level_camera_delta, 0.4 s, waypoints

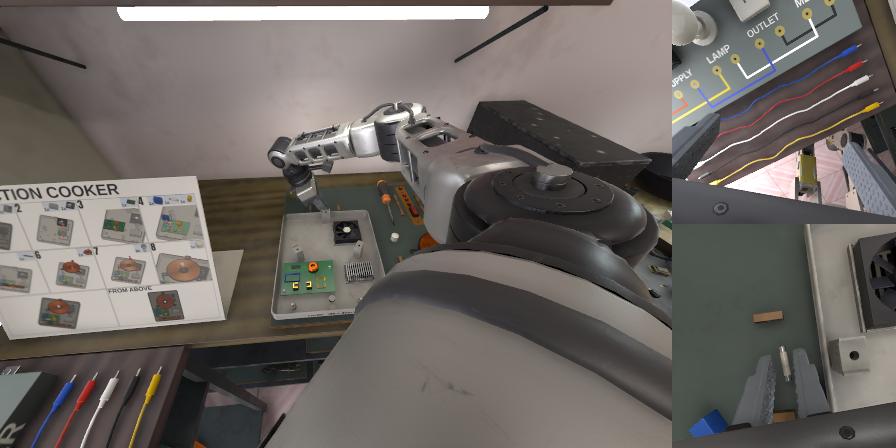R -39 453 526, 43 90 7, 17 0 -99, 18. L -468 205 -90, 0 100 0, 62 0 79, 110. Base. Head -52 45. Camera 1286, 0 71 71, 100 0 0

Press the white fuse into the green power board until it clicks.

R503506501500500500500 L500500500 B500500500
